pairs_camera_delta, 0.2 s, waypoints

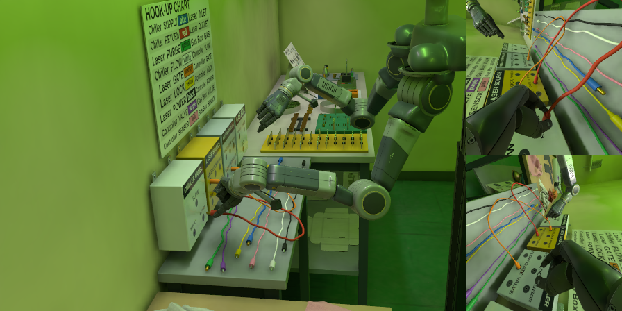R 98 -98 1745, -63 67 40, -21 35 -91, 10, tips 15 29 124, 15 65 125, 7 43 74, -10 40 66, -22 39 60. L -41 160 1419, -60 70 39, -19 35 -92, 3, tips 13 -33 124, 16 -58 126, 7 -45 63, -10 -43 56, -22 -42 51. Base. Camera 730, -8 -94 -34

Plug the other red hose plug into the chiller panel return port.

R: position x=+0 y=+0 z=+0 grip=-1 thumb thumb_x=+0 thumb_y=+0 thumb_z=+0 index index_x=+1 index_y=+0 index_z=+0 middle middle_x=+0 middle_y=+0 middle_z=+0 ring ring_x=+0 ring_y=+0 ring_z=+0 little little_x=+0 little_y=+0 little_z=+0 | L: position x=-4 y=+12 z=+6 rotation rx=+0.0 ry=-0.7 rz=+0.4 grip=-3 thumb thumb_x=+3 thumb_y=-14 thumb_z=-4 index index_x=+1 index_y=+13 index_z=-5 middle middle_x=+0 middle_y=+0 middle_z=+1 ring ring_x=+0 ring_y=+0 ring_z=+0 little little_x=+1 little_y=+0 little_z=+0 | base forward=+0 left=+0 turn_left=+0.0
